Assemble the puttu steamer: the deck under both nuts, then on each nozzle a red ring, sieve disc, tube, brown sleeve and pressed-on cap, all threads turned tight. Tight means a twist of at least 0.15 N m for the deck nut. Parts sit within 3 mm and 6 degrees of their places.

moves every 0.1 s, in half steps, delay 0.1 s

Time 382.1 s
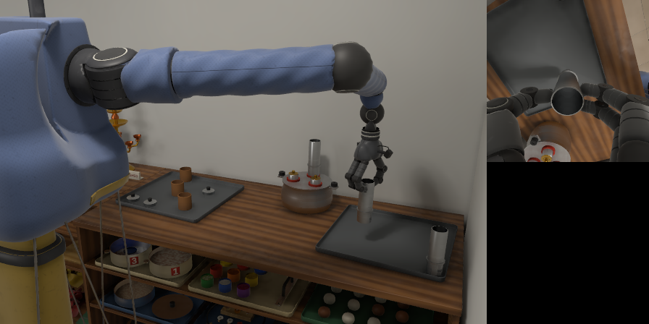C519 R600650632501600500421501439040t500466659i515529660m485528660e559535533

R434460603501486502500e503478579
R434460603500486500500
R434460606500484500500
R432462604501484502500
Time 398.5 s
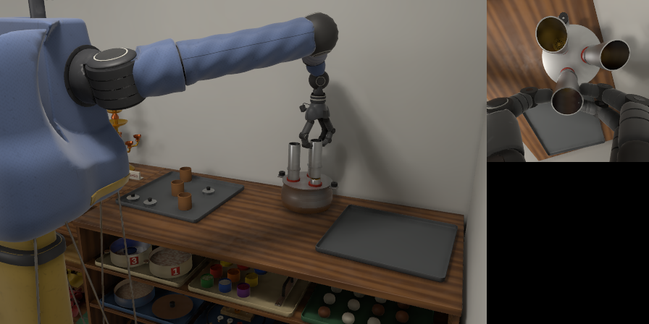C519 R572638697500600500577500564040t500465659i515527660m485528660e550522593

hold
hold
hold
Rt500507497m500494499
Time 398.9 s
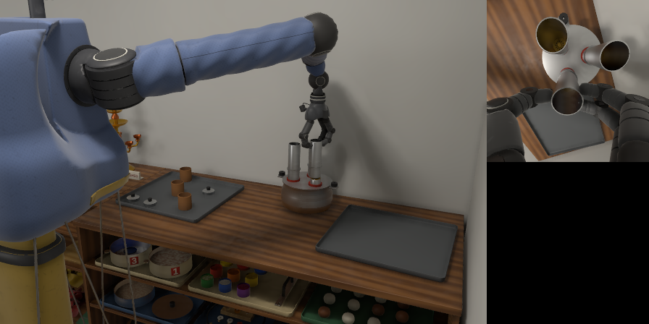C519 R572638697500600500577500564040t500465659i515527660m485528660e550522593

R499496498
hold
hold
R496496498
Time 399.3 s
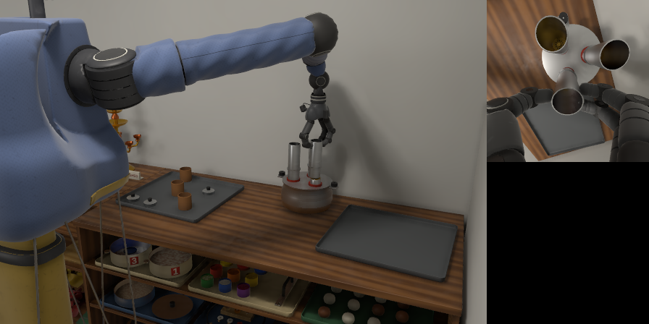C519 R572638697500600500577500564040t500466659i515528660m485528660e550522593

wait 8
R499496498
R503496498
R506498495
R506500495
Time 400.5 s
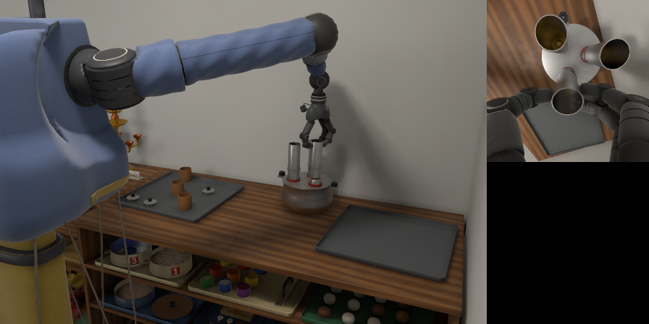C519 R573638696500600500577500564040t500466659i515528660m485528661e550522593

R504502495
R500502497
R497504500
R496506501
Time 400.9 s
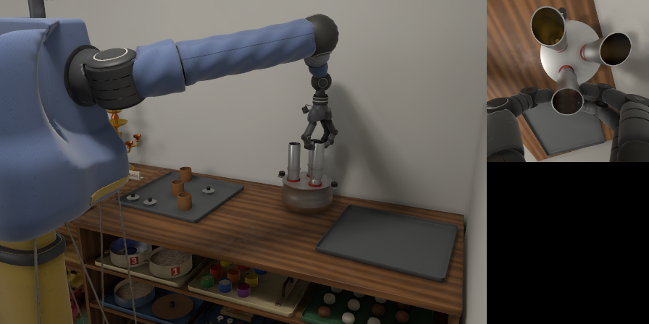C519 R574640696500600500577500564040t500466659i515528660m485528661e550523593

R497506500
R496506498
R496508498
R496508498
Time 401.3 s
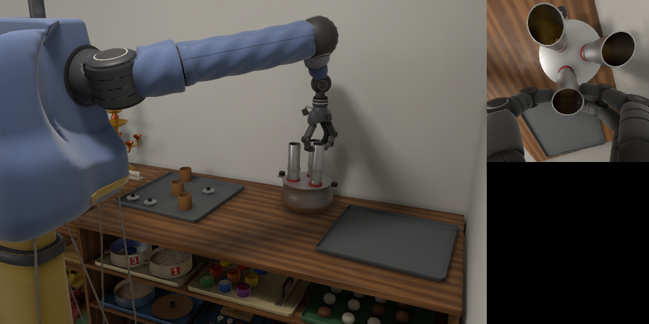C519 R574642696500600500577500564040t500466659i515528660m485529661e551525593

R496506498
R496506498
R496506498
R497506500i500495499m500493497e496506515
